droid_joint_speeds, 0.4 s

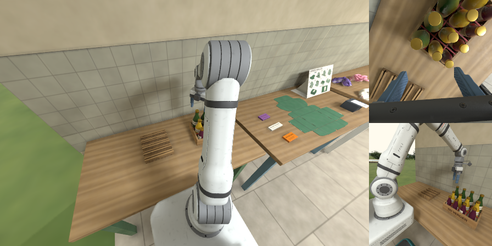R joints 23 22 99 0 59 31, 542 -206 282, 1 0 -100, -81 -59 0, 82. Torso joints 536. Base. Camera -1 119 770, 65 -27 -71, -39 -92 0

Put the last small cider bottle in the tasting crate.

[0.00, -0.25, 0.24, 0.00, 0.02, 0.00, 0.00, 0.000, 0.000, 0.000, 0.000]
